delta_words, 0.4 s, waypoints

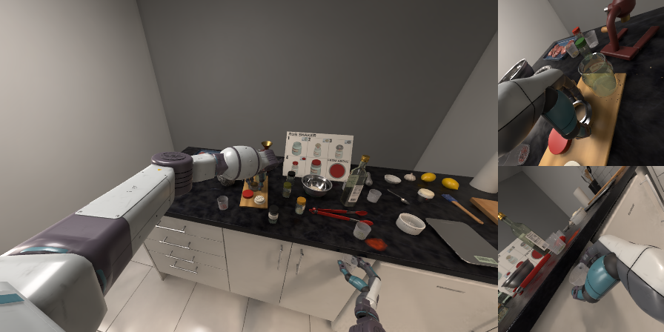R 422 710 392, -19 21 96, 98 0 20, 46, tips 21 24 153, 30 90 155, 6 91 155. L 38 611 807, -1 100 -1, 62 0 -78, 61, tips 21 -15 153, 31 -95 155, 6 -98 155. Base. Camera 1555, 0 51 86, 100 0 0

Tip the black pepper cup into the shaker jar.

R away 1 close 4t500502500i500499500m500499500 L tipaway 0 open 4t501502500i500498500m500497500
